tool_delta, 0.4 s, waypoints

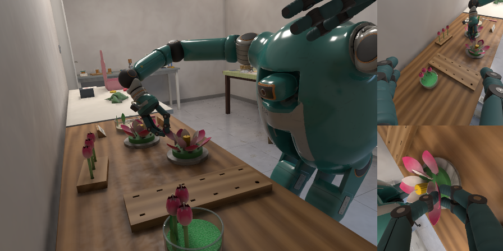R -101 287 839, 53 78 -33, -76 61 22, 0, tips 0 -8 145, 12 6 147, -12 6 146. L 176 -16 392, -76 50 42, 55 13 83, 126, tips 0 75 145, 12 -74 147, -12 -74 147. Base. Camera 1159, -2 31 95, 100 6 0

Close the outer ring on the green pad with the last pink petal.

R499504507502504499500t500505498i500496498m500497499 L500500500 B500500500
